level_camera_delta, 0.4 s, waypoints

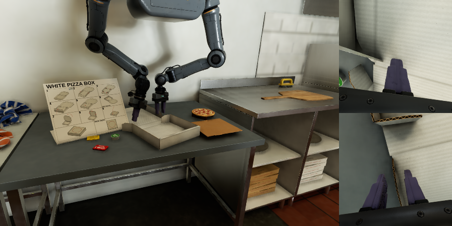R -51 413 1280, 0 100 0, -80 0 -60, 35. L -197 420 1146, -22 96 -16, 78 27 56, 0. Base. Camera 461, 1 31 95, 100 -2 0

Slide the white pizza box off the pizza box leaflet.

R500528501500500500465 L500500500 B500500500
